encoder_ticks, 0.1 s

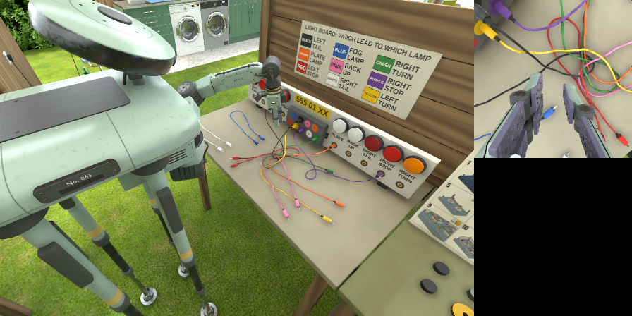R joints -65 98 67 108 -104 -98 3, 697 57 979, 15 -12 -98, -75 -66 -3, 24. Torso joints 613. Base. Camera 44 -544 1559, 43 60 -68, 81 -59 -1
1306,3161,2811,3274,869,932,2078,24,613,0,0,2048

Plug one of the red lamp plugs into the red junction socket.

1266,3142,2791,3312,817,915,2306,24,613,0,0,2048
